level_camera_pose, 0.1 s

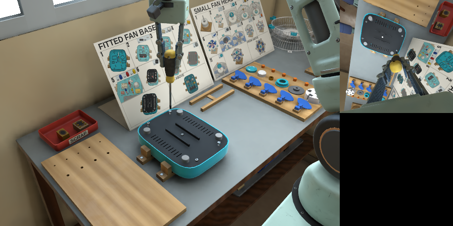R -4 437 853, 1 100 0, -98 0 22, 31. Base. Camera 1469, -1 59 81, 100 1 0
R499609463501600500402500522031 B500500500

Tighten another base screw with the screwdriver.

R499609463500600500402500522022
